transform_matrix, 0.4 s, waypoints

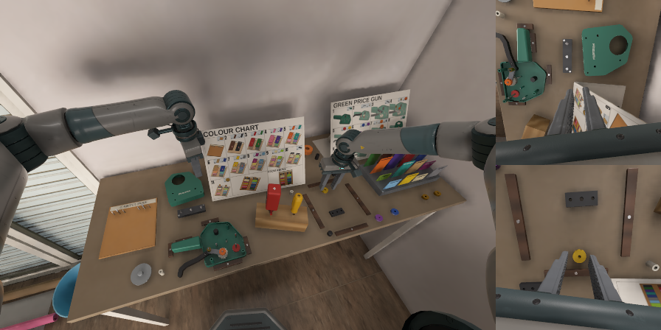R 621 -378 35, 0 0 -100, -3 100 0, 40. L 605 146 200, 0 0 -100, 92 38 0, 18. Base. Camera 135 -6 763, 65 -4 -76, -6 -100 0
right matrix: -1.000 -0.028 0.002 0.621 -0.028 1.000 0.001 -0.378 -0.002 0.000 -1.000 0.035; gripper: 0.040
left matrix: -0.382 0.924 -0.001 0.605 0.924 0.382 0.000 0.146 0.001 -0.001 -1.000 0.200; gripper: 0.018
base: 0.000 0.000 0.000

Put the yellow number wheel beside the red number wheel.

right matrix: -1.000 -0.028 0.001 0.621 -0.028 1.000 -0.003 -0.375 -0.001 -0.003 -1.000 0.015
left matrix: -0.382 0.924 -0.001 0.605 0.924 0.382 0.001 0.146 0.001 -0.001 -1.000 0.200
